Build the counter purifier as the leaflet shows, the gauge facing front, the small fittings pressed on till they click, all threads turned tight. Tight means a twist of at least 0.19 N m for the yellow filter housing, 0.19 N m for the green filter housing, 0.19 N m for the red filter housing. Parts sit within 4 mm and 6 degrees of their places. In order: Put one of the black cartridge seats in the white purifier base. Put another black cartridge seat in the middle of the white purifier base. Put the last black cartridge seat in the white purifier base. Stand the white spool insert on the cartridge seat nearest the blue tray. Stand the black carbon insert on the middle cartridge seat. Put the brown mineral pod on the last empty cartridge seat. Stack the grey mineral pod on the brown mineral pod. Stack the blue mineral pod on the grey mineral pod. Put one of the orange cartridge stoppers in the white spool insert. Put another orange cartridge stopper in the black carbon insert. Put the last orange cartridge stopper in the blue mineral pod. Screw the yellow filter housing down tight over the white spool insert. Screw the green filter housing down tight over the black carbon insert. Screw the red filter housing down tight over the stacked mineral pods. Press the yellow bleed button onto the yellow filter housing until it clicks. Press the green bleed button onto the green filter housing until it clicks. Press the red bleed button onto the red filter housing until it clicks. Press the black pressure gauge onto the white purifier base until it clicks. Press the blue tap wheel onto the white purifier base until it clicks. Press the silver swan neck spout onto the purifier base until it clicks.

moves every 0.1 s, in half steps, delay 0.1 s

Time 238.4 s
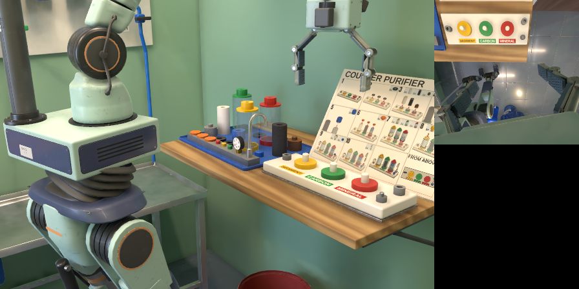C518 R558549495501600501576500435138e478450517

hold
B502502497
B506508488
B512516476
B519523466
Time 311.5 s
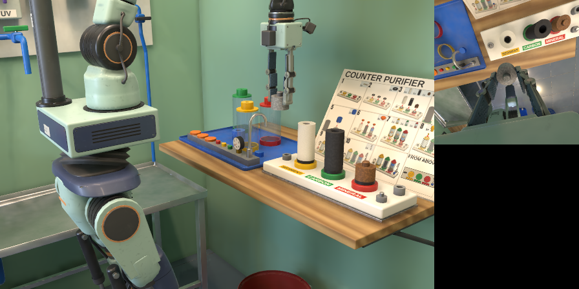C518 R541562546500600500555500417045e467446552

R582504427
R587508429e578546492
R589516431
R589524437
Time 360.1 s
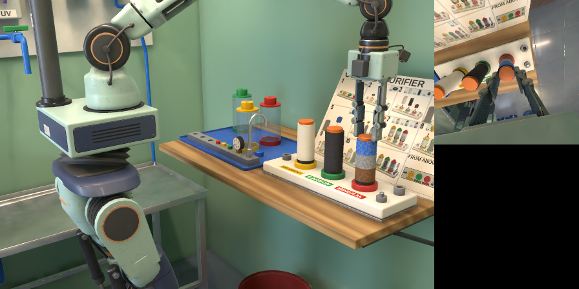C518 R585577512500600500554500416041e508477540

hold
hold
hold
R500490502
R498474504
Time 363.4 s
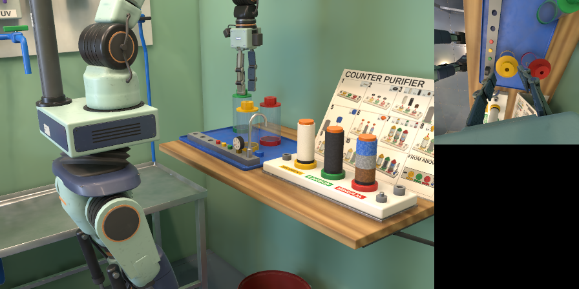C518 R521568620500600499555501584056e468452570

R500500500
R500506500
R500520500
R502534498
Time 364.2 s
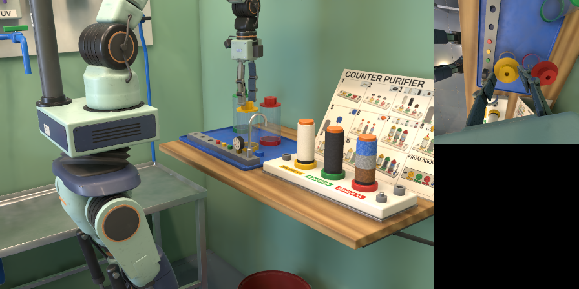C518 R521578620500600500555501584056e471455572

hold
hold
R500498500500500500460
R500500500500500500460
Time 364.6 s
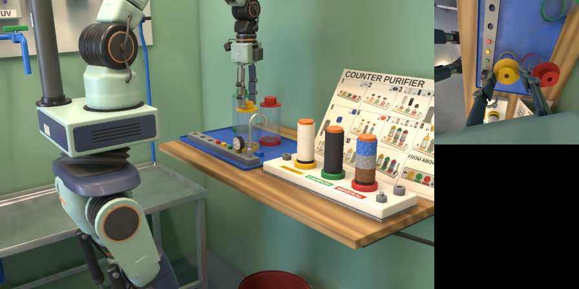C518 R521580620500600500555500584056e472455573

R500500500500500500460
R500500500500500500460
R500500500500500500461
hold
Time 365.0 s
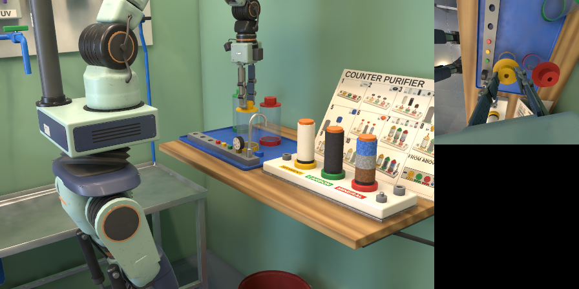C518 R521580620500600500555500584039e472455573

hold
hold
R500480500
R502458500
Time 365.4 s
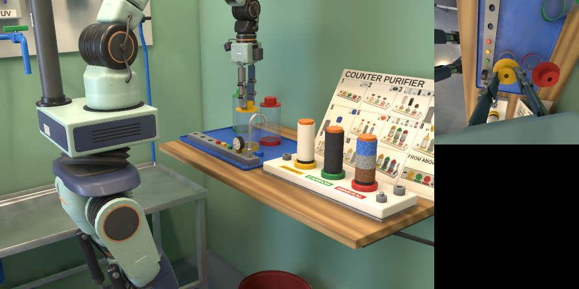C518 R521579620500600499555501584038e472455573

R504426498500498500500
R510404495
R523398486500494500500
R540402475500488500500
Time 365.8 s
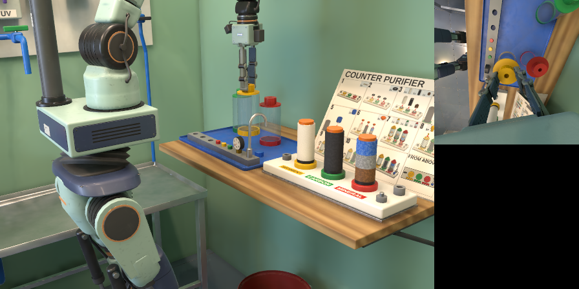C518 R523563619500600500554500584038e468451568

R559418457500482502500
R570436446500476502500
R575450434500474500500
R574460424500472500500e518504478
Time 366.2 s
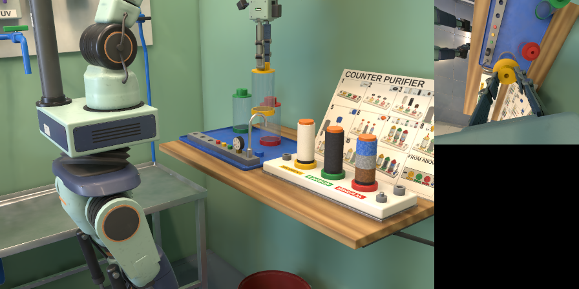C518 R536546609499600500540501592038e468449561

R566468418500472500500
R561474411500472500500
R552478403500472498500
R546482398500470498500
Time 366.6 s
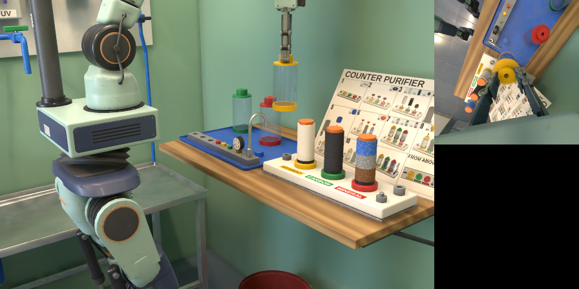C518 R550539590499600500520500598038e473449556

R534484397500470500500
R524488398500472500500
R515492413498478500500
R507494435498482500500
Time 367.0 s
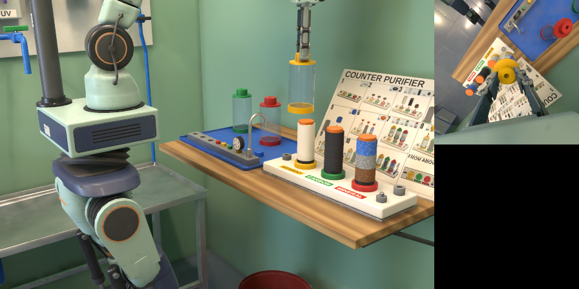C518 R557537568500600500499500600038e475448547

R504498450498486500500e501496464
R502500452500488500500e505496441
R500500452502488500500e507498431
R499500464502490500500e503502442
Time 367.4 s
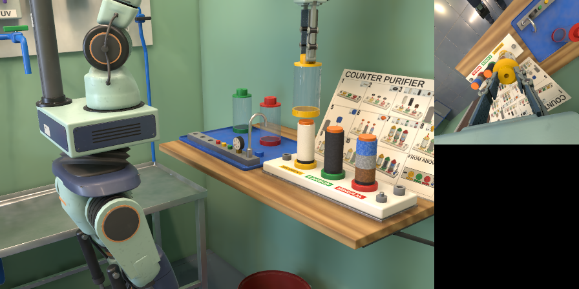C518 R558536557500600500488500599038e475447539

R499500484e504502470
R500500496
hold
hold
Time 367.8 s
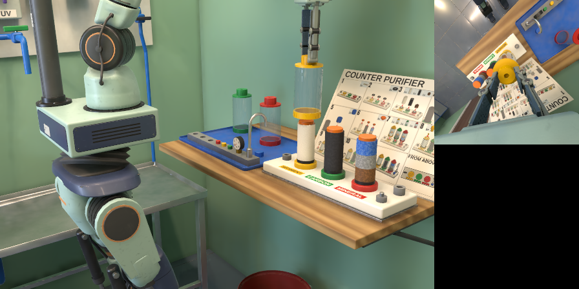C518 R558537553500600500485500599038e475448531

R500514500
R500534500
R500558500
R498574500
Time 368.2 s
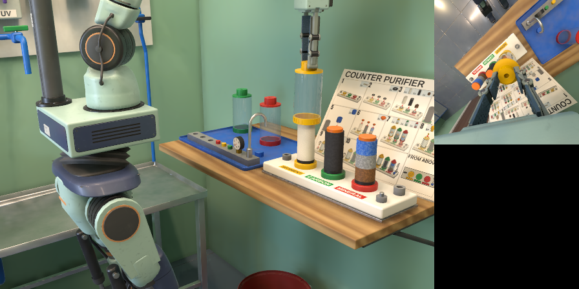C518 R558542553500600500485500599038e476448531

R498588500
R500586500
R500574500
R500558500
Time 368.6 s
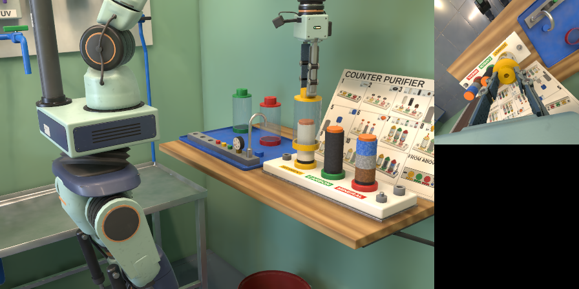C518 R558560553499600500485500599038e482451530

R498542500
R498524500e511508491
R498516500e509508487
R500514498e509508489
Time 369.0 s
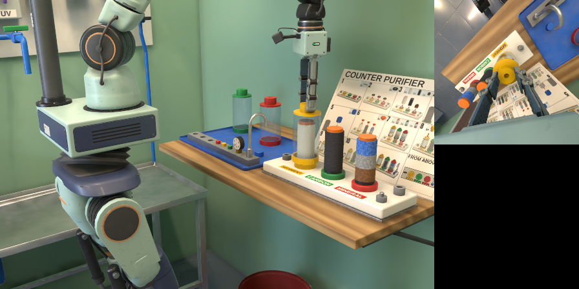C518 R557568553500600500485500599038e486454529

Re506506494
R502504498
hold
hold
R502504498500522500500
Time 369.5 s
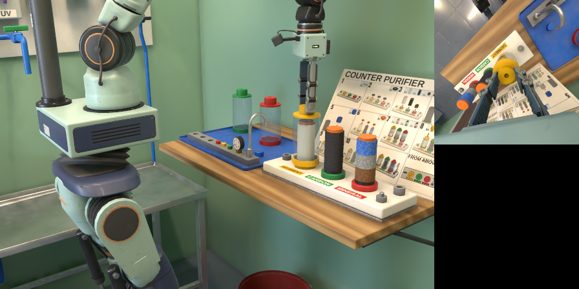C518 R557569553500600500485500599038e487455528

R502504498500550500500
R502504498498576500500
R502504498498596500500
R502504498498606500500
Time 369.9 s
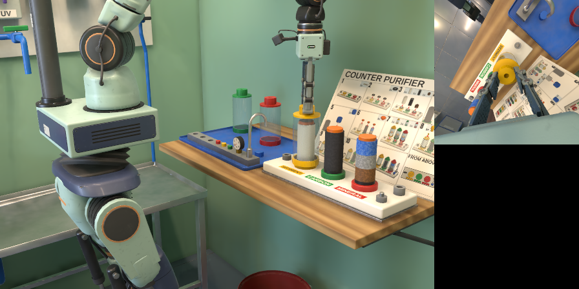C518 R557570554499600500517500598038e486455530

R502504498498606500500
R502504498498606500500
R502504498498608500500
R502504498496608500500
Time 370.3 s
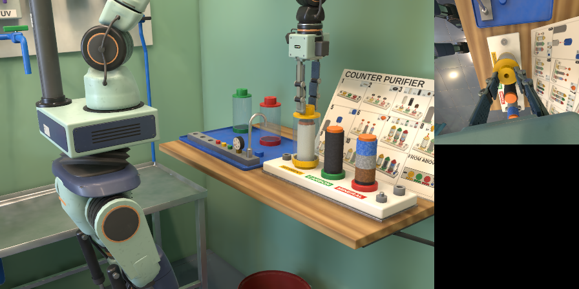C518 R557570554500600501581500558038e485454535

R502502498496604500500
R502502498498606500500
R502502498500608500500
R502502498498606500500
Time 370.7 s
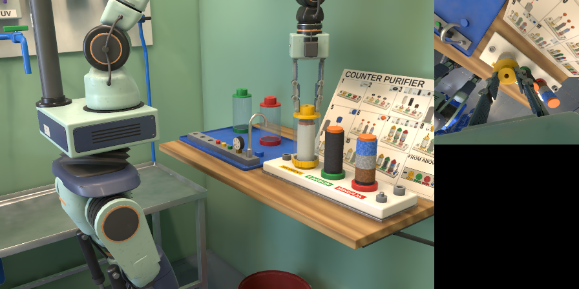C518 R557570554500600501599500483038e484453541

R502502498498606500500
R502502498498606500500
R502502498498606500500
R502502498498608500500
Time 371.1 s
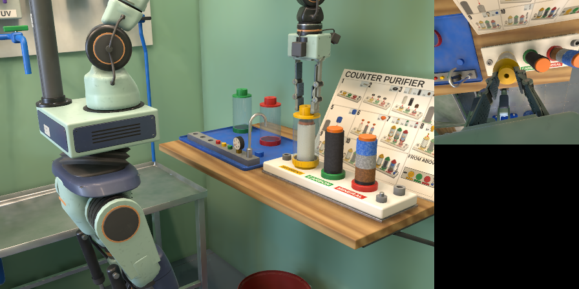C518 R557570554500600501558501419038e484454546

R502502498498606498500
R502502498498604498500
R502502498498606498500
R502502498498604500500
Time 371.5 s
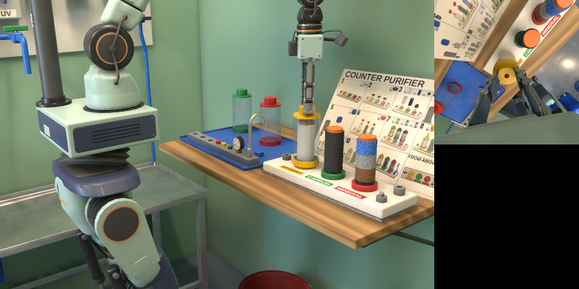C518 R557570554500600501483501402038e483454551

R502500498496604500500
R502500498496606500500
R502500498498604500500
R502500498498604500500
